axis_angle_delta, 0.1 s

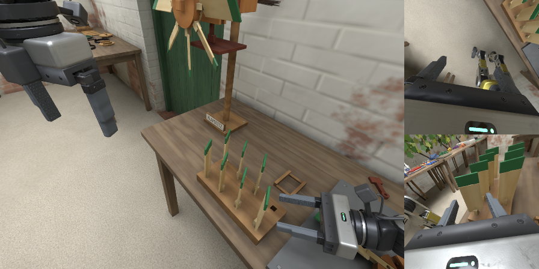R 379 -77 141, 5 96 -26, 100 -5 0, 64. L 277 293 376, 0 0 -100, 0 -100 0, 110. Base. Camera 120 29 539, 73 26 -63, 34 -94 0

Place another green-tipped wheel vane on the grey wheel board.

right position: 0.0 1.9 -0.6; rotation: -0.08 0.16 -0.98 0.4
left position: 0.0 0.0 0.0
